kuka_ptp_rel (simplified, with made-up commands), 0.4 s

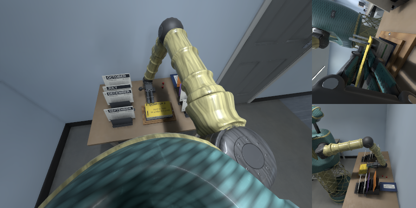R joints 104 18 9 84 5 -104 -75, 561 -251 820, -93 37 -6, 6 -3 -100, 12. Torso joints 637. Base. Head -30 54. Camera 114 -37 1476, 51 -29 -81, -50 -87 0

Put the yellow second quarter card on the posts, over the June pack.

PTP_REL {A1 -0.07, A2 -0.15, A3 -0.77, A4 -0.68, A5 0.04, A6 -0.66, A7 -0.73}
GRIP(13.0)
